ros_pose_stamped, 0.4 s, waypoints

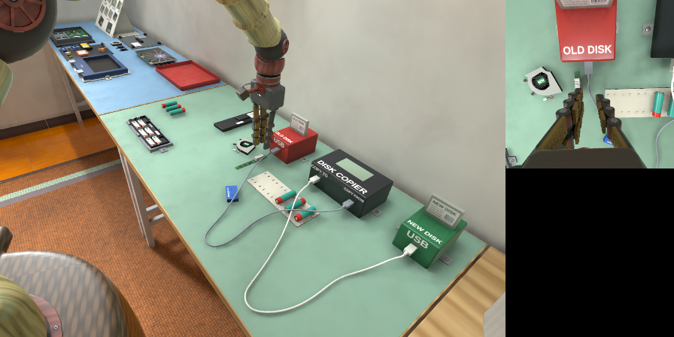R 549 523 93, -1 0 -100, 34 -94 -1, 23. Base. Camera 277 -204 578, 25 75 -61, 96 -29 3
pose: {position: {x: 0.5494, y: 0.5226, z: 0.0930}, orientation: {x: -0.985, y: -0.173, z: 0.006, w: 0.002}}
gripper: {position: 0.0225}
base: {forward: 0.0000, left: 0.0000, turn_left: 0.000}

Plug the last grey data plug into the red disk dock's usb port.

pose: {position: {x: 0.5046, y: 0.5065, z: 0.1405}, orientation: {x: -0.985, y: -0.173, z: 0.008, w: 0.000}}
gripper: {position: 0.0698}
base: {forward: 0.0002, left: 0.0001, turn_left: 0.000}
